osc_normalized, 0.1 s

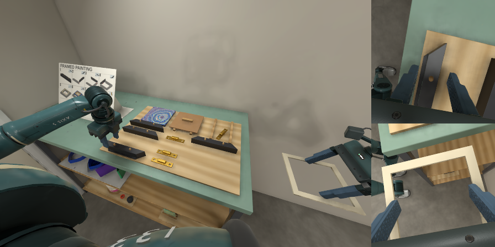R 438 -274 99, 0 50 -87, 100 0 0, 105. L 373 454 65, 0 21 -98, 100 0 0, 45. Base. Camera 110 29 462, 74 26 -62, 33 -94 0

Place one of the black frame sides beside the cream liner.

[0.000, 0.000, 0.000, 0.000, 0.000, 0.000, -0.96, 0.000, 0.000, -0.053, 0.000, 0.000, 0.000, 0.18, 0.000, 0.000, 0.000]
